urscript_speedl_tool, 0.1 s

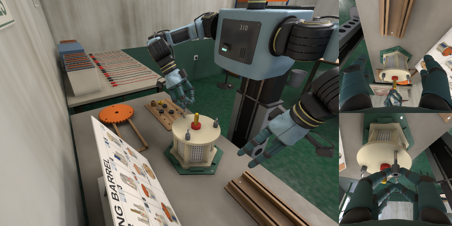R 68 325 581, 48 83 -28, 50 1 87, 11, tips 19 -13 131, 19 14 131, -19 7 127, -19 -6 127. L 245 332 347, -28 91 32, -76 0 -65, 112, tips 19 66 131, 19 -66 131, -19 -66 131, -19 66 131. Base. Camera 538, 0 54 84, 100 1 0

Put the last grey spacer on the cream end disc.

speedl(in_tool([0.007, -0.006, 0.025, 0.00, 0.00, 0.00]), a=5) # right
rq_move(255) # right
set_thumb([0.000, 0.000, 0.000]) # right
set_index([0.000, 0.000, 0.000]) # right
set_middle([0.000, 0.000, 0.000]) # right
set_ring([0.000, 0.000, 0.000]) # right
speedl(in_tool([0.000, 0.000, 0.000, 0.00, 0.00, 0.00]), a=5) # left
rq_move(0) # left
set_thumb([0.000, 0.000, 0.000]) # left
set_index([0.000, 0.000, 0.000]) # left
set_middle([0.000, 0.000, 0.000]) # left
set_ring([0.000, 0.000, 0.000]) # left
set_base([0.000, 0.000, 0.00])
